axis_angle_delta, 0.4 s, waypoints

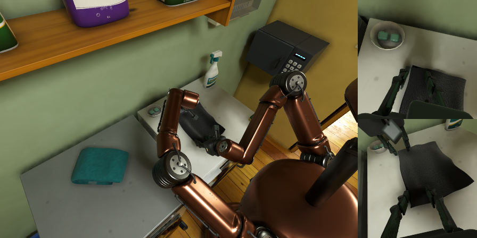R 575 29 30, 62 -21 -76, -22 -97 9, 52. L 799 13 29, 41 -15 -90, -16 -98 9, 50. Camera 330 475 842, 42 -43 -80, -65 -76 7

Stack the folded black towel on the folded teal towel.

right position: 0.2 0.3 0.1; rotation: -0.93 0.35 0.02 4.2; gripper: 4.2
left position: 0.1 0.0 -0.2; rotation: 0.20 -0.66 -0.73 0.7; gripper: 5.0
